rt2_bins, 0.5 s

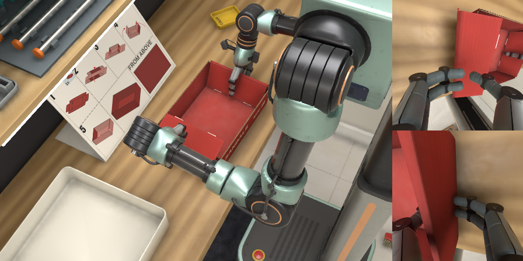R 376 -169 23, 1 26 -97, -4 -96 -26, 33, tips 0 -49 146, 12 1 138, -12 1 137. L 393 186 120, -2 -45 -89, -4 -89 45, 9, tips 0 29 138, 12 2 127, -12 2 127. Base. Camera -25 732 1202, 31 -48 -82, -88 -47 -5

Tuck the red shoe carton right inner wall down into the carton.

0 128 128 128 128 128 128 186 128 122 127 128 128 128 128 128 128 128 128 128 128 128 128 206 128 126 122 128 115 131 128 115 131 128 128 128
